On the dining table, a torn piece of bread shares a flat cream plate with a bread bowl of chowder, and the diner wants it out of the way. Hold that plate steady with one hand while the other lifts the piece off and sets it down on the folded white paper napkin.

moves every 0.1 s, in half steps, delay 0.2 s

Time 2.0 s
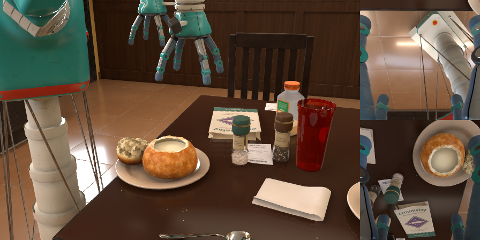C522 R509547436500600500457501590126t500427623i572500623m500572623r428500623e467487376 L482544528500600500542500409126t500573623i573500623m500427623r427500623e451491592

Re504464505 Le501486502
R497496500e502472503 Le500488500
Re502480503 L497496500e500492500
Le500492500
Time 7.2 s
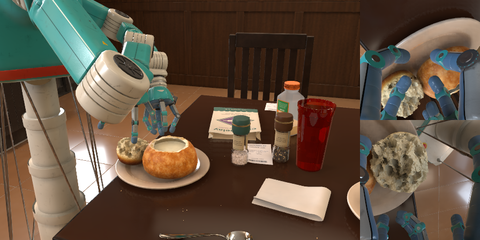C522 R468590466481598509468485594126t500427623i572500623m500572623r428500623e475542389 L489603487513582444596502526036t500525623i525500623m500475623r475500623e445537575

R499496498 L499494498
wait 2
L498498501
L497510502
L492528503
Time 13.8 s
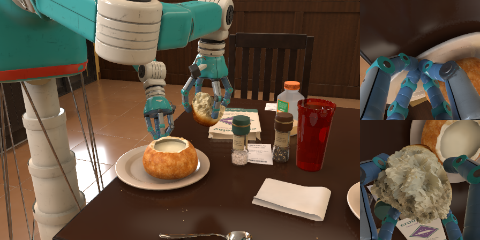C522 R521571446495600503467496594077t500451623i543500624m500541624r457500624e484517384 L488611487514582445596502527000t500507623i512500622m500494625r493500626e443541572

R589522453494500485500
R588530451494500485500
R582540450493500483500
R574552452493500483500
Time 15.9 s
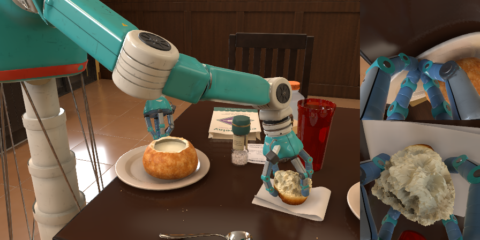C522 R564608420527595487470521593076t500451623i543500623m500541624r457500624e488535397 L488611487514582445596502527000t500507623i512500622m500494625r493500626e443541572

Rt500486500i520500500m500522500r481500500
Rt500487500i519500499m500520499r482500499
Rt500493499
Ri505500499m500505499r495500499
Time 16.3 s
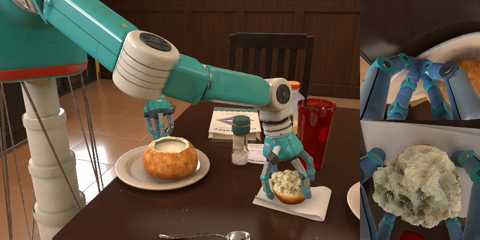C522 R564609420527596487469521593101t500441624i556500624m500556625r444500624e488535397 L488611487514582445596502527000t500507623i512500622m500494625r493500626e443541573

hold
hold
hold
hold
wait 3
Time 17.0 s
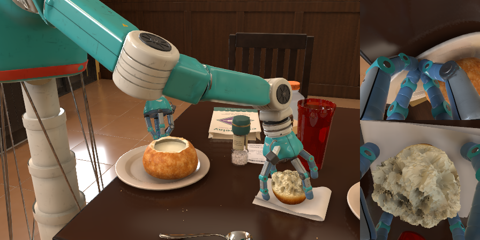C522 R564609420526596487469521593114t500437623i564500623m500564623r437500623e488535397 L488611487514582445596502527000t500507623i512500622m500494625r493500626e443541572

hold
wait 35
R499496498t500498500i502500500m500502500r497500500
R497486500t500491500i509500500m500509500r491500500 Lt500500499i501500500m500503497r504500496
R496472501r491500500 Lt500509500i506500501m500492499r493500498
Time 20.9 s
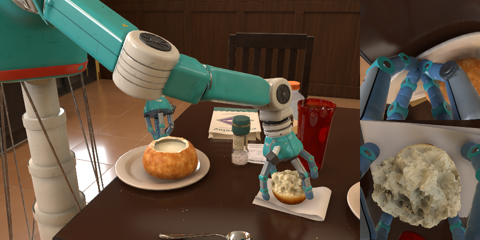C522 R564609420526596487469521593114t500437623i564500623m500564623r437500623e488535397 L488611487514582445596502527000t500507623i512500622m500494625r493500626e443541572

R494454502 L498490501t500514500i509500501m500485498r486500497
R491436501 L497476510t500515501i510500502m500485499r486500499
R488418504 L495450521t500511500
R486406505 L491428531t500504500m500494500r494500500
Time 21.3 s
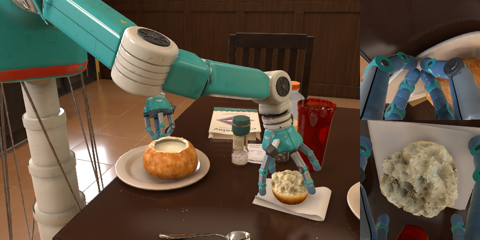C522 R564603420526596487469521593126t500428623i573500623m500573623r427500623e488532395 L488610487514582445596502527010t500513623i515500622m500490624r489500623e443541573

R489408505 L490412537i501500500
R489420505 L490410537t500499500
R491438504 L491422531
R494458502 L492442523
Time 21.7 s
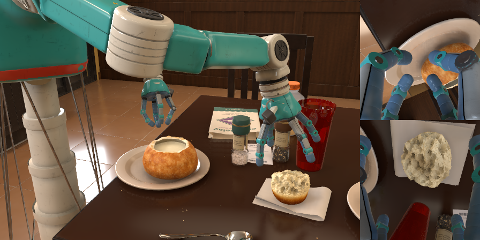C522 R561585421527596487469521593126t500427623i573500623m500573623r427500623e487522389 L486596493514582445596501527030t500523623i522500623m500479623r479500623e446533584

R497478500 L495468511
hold
L500496500500502500500
hold
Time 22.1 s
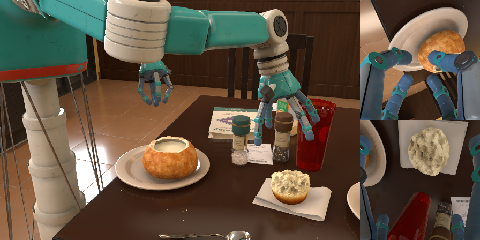C522 R560575422527596487470521593126t500427623i573500623m500573623r427500623e487518387 L485584498514582445596502527030t500522623i521500623m500478623r478500623e447527592

L498498501
hold
hold
hold
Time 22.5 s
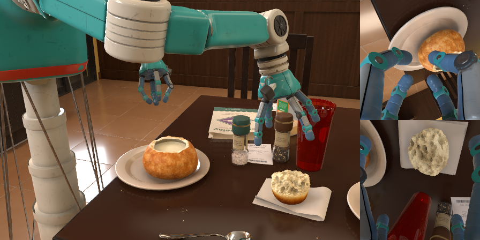C522 R560575422527596487469521593126t500427623i573500623m500573623r427500623e487518387 L485584498514582445596502527030t500522623i521500623m500478623r478500623e447526592

hold
hold
hold
hold
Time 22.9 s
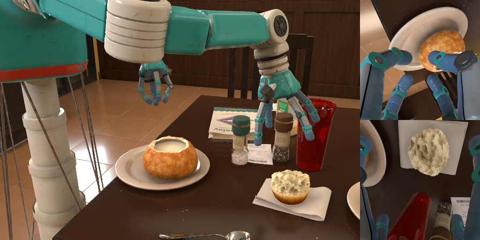C522 R560576422526596487469521593126t500427623i573500623m500573623r427500623e487518387 L485584498514582445596502527030t500522623i521500623m500478623r478500623e447526592

hold
hold
hold
hold
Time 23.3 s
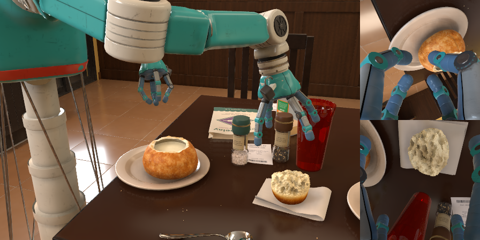C522 R560576422526596487469521593126t500427623i573500623m500573623r427500623e487518387 L485584498514582445596502527030t500522623i521500623m500478623r478500623e447526592

done
